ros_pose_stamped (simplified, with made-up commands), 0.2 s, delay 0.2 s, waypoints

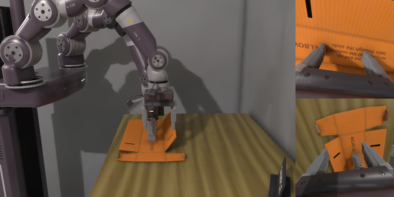R 500 -134 94, 0 0 -100, -99 -12 0, 84. L 457 -16 15, 1 0 -100, -12 99 0, 93. Base. Camera 624 -1032 424, -17 95 -25, 99 17 -3
right_pose: {position: {x: 0.4996, y: -0.1345, z: 0.0944}, orientation: {x: -0.748, y: 0.664, z: 0.000, w: 0.000}}
right_gripper: {position: 0.0842}
left_pose: {position: {x: 0.4565, y: -0.0163, z: 0.0147}, orientation: {x: -0.058, y: 0.998, z: 0.001, w: 0.005}}
left_gripper: {position: 0.0931}
base: {forward: 0.0000, left: 0.0000, turn_left: 0.000}

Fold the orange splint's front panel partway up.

right_pose: {position: {x: 0.4801, y: -0.1370, z: 0.0845}, orientation: {x: -0.748, y: 0.664, z: 0.000, w: 0.000}}
right_gripper: {position: 0.0882}
left_pose: {position: {x: 0.4543, y: -0.0150, z: 0.0020}, orientation: {x: -0.057, y: 0.998, z: 0.009, w: 0.007}}
left_gripper: {position: 0.0940}
base: {forward: 0.0007, left: 0.0005, turn_left: 0.000}
